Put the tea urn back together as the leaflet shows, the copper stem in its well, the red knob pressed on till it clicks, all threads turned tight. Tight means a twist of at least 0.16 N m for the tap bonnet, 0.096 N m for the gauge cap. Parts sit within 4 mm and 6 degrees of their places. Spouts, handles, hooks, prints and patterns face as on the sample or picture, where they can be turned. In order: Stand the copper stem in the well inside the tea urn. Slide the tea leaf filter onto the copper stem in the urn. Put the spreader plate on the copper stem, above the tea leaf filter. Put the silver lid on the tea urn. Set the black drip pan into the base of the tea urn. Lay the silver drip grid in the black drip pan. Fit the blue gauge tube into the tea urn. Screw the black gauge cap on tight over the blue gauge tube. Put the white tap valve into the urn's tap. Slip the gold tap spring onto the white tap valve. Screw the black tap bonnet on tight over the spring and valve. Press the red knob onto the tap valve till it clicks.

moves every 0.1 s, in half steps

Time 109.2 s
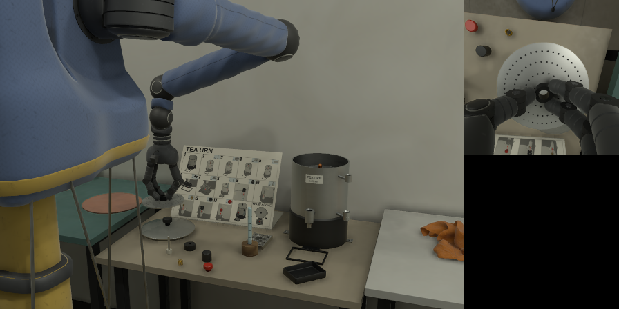C515 R443642670499600500405499532013t500481676i515519678m485515677e534513630

R589450513
R589454513
R590454514
R591454516e551460458
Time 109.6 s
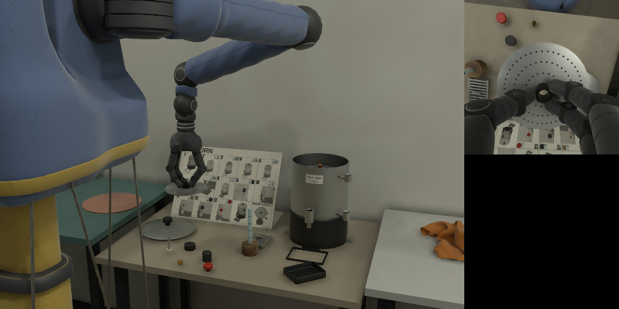C515 R464632673499600500405499532013t500481676i515519678m485515677e548505620

R590456514e548458458
R589458513e545460458
R592456513
R593456514501502499500
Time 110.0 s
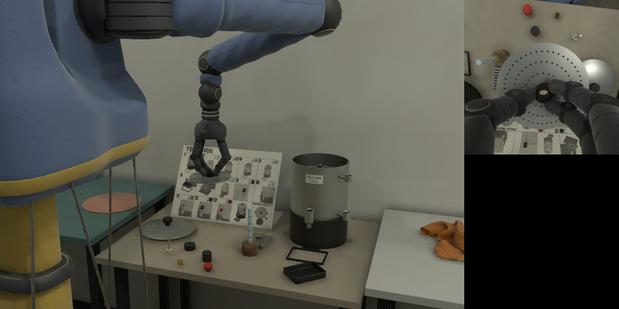C515 R484623676499600500405499532013t500481676i515519678m485515677e559495610

R591458516
R590460514
R591458516e531468460
R590460514e525470463
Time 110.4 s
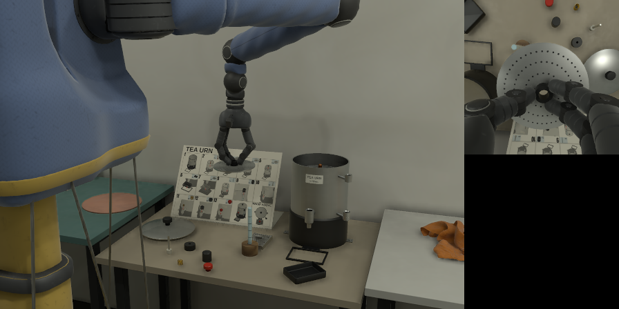C515 R502615679499600501405499533013t500481676i515519678m485515677e567489600

R593460514499502499500e524474467
R592462513e521480467
R594458516e521472467
R593468511
